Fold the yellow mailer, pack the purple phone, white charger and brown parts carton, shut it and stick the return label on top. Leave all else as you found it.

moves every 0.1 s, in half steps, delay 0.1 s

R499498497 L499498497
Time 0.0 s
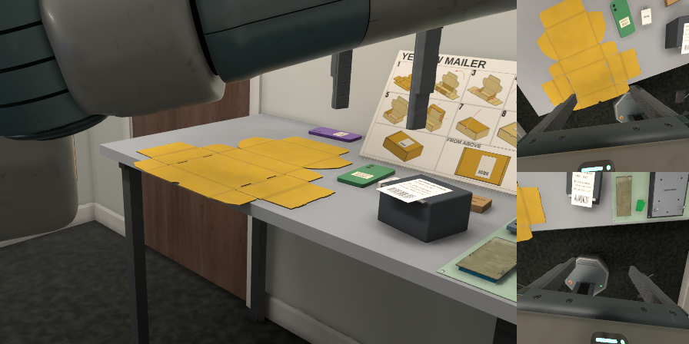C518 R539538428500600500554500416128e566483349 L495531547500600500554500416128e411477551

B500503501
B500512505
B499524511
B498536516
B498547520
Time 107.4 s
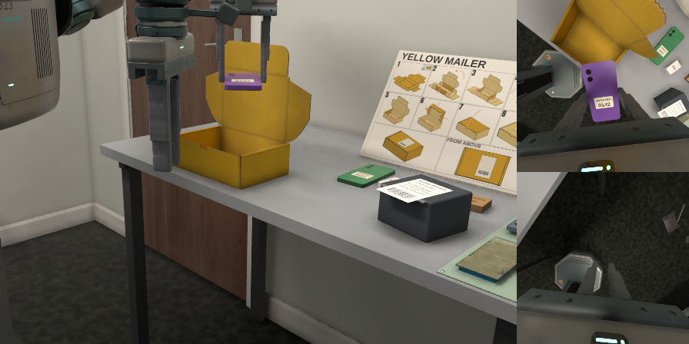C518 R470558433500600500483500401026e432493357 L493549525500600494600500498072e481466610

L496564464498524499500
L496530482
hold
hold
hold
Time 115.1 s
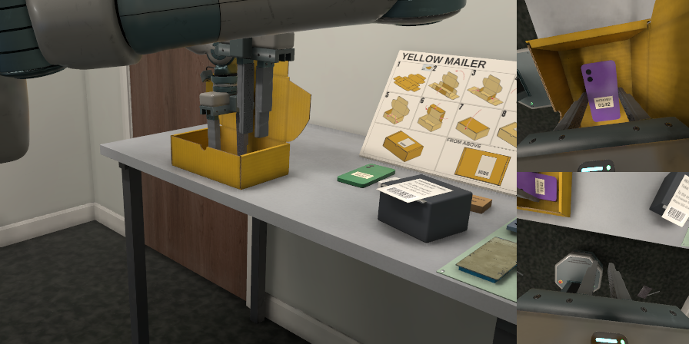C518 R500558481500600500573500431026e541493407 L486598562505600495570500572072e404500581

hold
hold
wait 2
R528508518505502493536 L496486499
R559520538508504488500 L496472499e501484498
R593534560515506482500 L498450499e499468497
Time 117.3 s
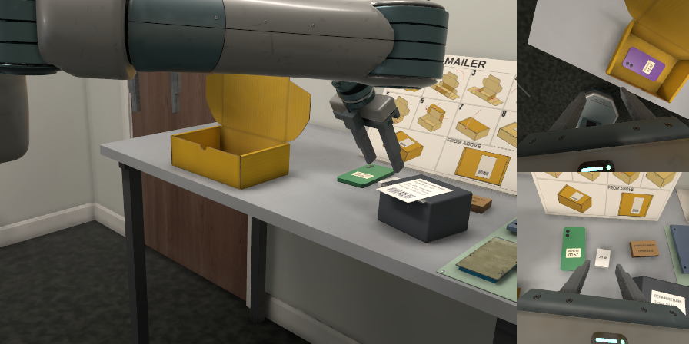C518 R569584525543584534562500421062e542513418 L439564559503600499596497471083e358479593

L390464493502572505500
R500498500501500498500 L408470495502562505500
L440480496501540504500
L469490498501520503500
hold
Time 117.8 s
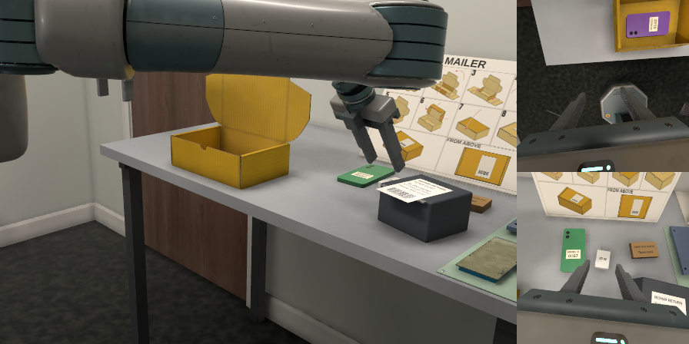C518 R569583525544583534562500421062e542513418 L420558558501600500574500433083e342479593

hold
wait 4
R496496499
hold
hold
hold
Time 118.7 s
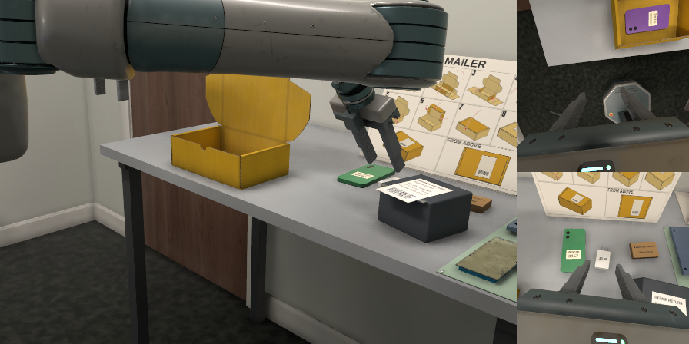C518 R569583525544583534562500421062e542513418 L419558558500600500573500432083e342478593

R510516508500502500500
R519536517500504500500
R527554525500506500500
R531560528 L498500499
R530556523
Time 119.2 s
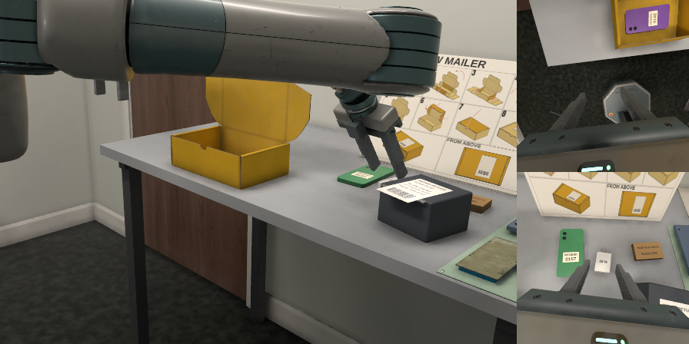C518 R573591529545583533560500420062e541517423 L419558558500600500573500432083e343478593

R527550520
R518530510
hold
R502502501
R498498499500500500460
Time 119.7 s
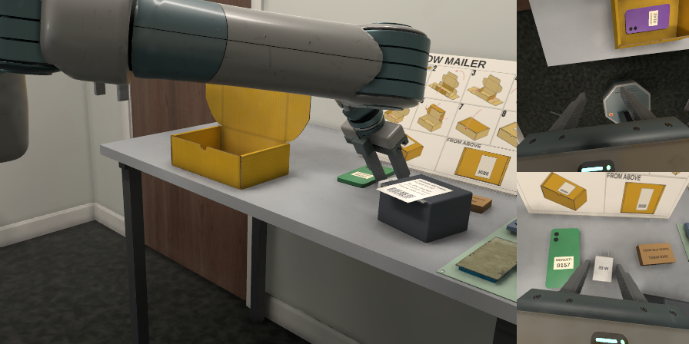C518 R577598531545583533559500420062e540521426 L419558558500600500573500432083e342478593

R498498499500500500460
R498498499500500500460
R500498500500500500490
R498498499500500500490
R498498499500500500490
hold
R499498497
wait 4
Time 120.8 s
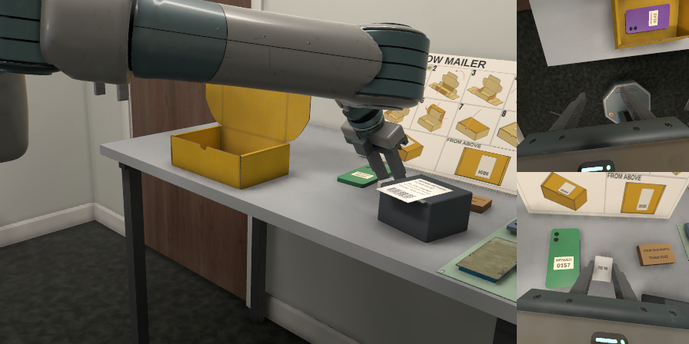C518 R577598531545583533559500420041e540521426 L419558558500600500573500432083e342478593

R495482496
R492464493
R485440488
R475426487
R444424491500498500500e505456485
R411430494500496500500
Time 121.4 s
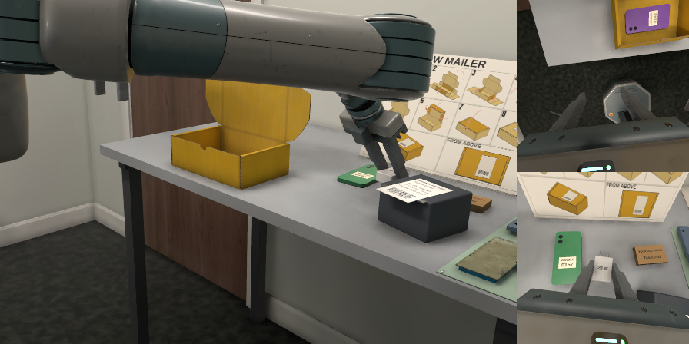C518 R575590530545583533559500420041e541517424 L419558558500600500573500432083e342478593

R384436497500494500500
R369438498500492500500
R364436501499492502500
R362438500499492502500
R361438502499492502500
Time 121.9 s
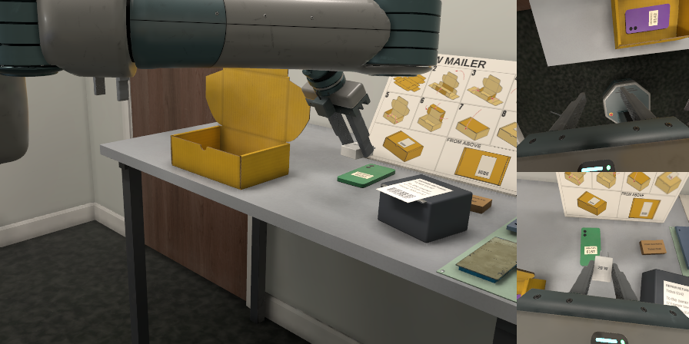C518 R550575530544583536563500422041e541508424 L419558558500600500573500432083e342479593

R360442506497492501500
R361454521498492499500
R361472538498492499500
R371498560500492500500
R379518578500492500500
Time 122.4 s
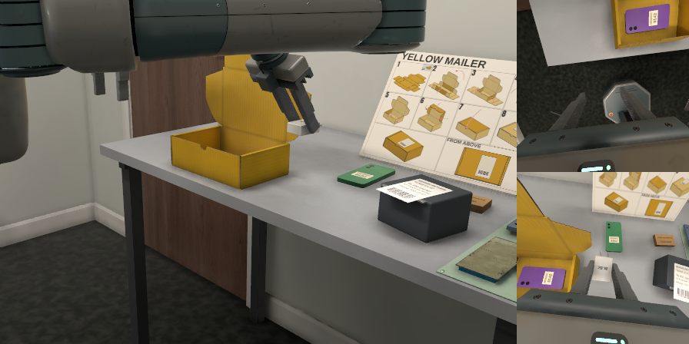C518 R521566534542583538567500426041e538504439 L419558558500600500573500432083e342479593

R388534588500492500500
R394538590502492501500
R409534578
R429526562502494501500
R457514538
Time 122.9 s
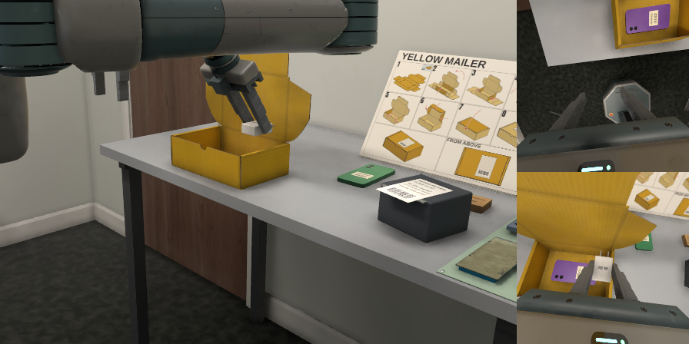C518 R499573551540583539571500429041e527509463 L419558558500600500573500432083e342479593

hold
hold
R499498497
R499498497
hold
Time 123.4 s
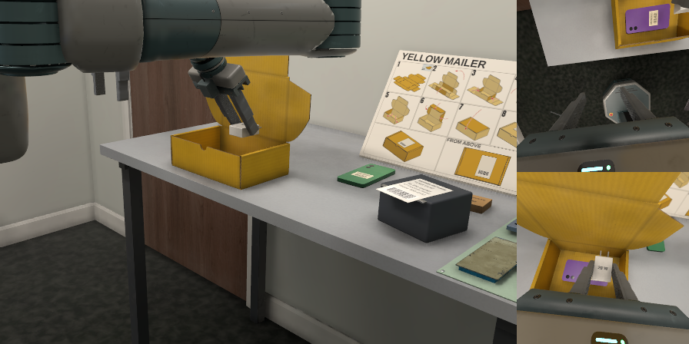C518 R495574555539583540572500431041e526510465 L419558558500600500573500432083e342479593

R499512497
R499538497
R499566497
R499586497
R499588497
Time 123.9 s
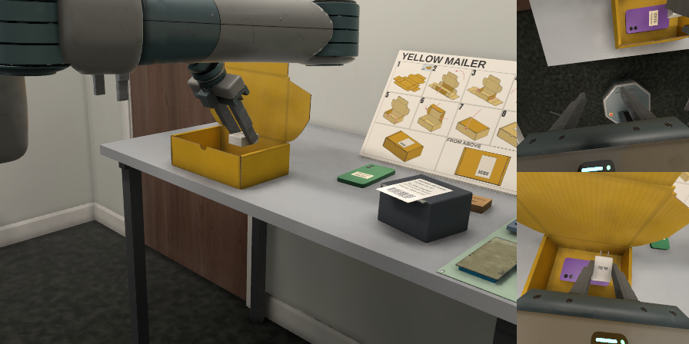C518 R495583555539583540572500431041e525515466 L419558558500600500573500432083e342479593

R499576497
R499552497
R499530497
R501510498500500500512
hold
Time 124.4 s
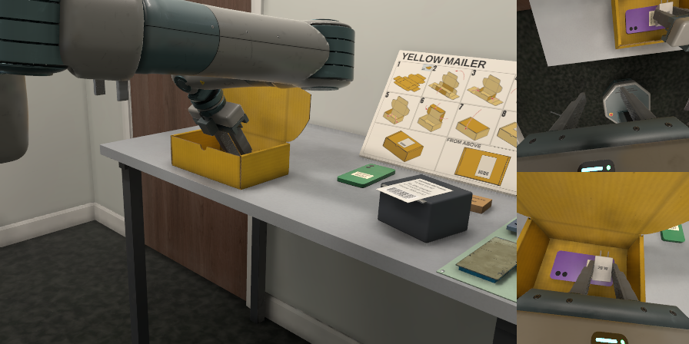C518 R495594555539583540572500431053e524522466 L419558558500600500573500432083e342479593

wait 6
R501498496
hold
hold
hold
R499486497
R499472497
